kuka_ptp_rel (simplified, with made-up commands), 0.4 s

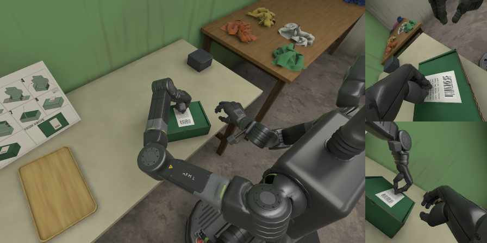R joints 26 8 -63 136 -48 -109 48, 384 -49 953, 56 -12 -82, 80 -17 57, 14, tips 15 32 124, 23 62 125, 6 61 125, -10 40 66, -21 39 60. L joints 71 21 -66 69 93 -71 -51, 541 25 871, 1 0 -100, 0 100 0, 0, tips 13 -45 119, 22 -48 125, 3 -49 125, -12 -50 122, -28 -87 109. Torso joints 272. Base. Camera 76 492 1644, 42 -44 -79, -62 -77 10

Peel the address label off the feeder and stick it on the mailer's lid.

R: GRIP(14.5)
L: PTP_REL {A1 -2.76, A2 6.25, A3 0.27, A4 11.94, A5 -1.39, A6 0.96, A7 5.49}
L: SET_index({index_x 0.9, index_y -0.1, index_z 0.2})
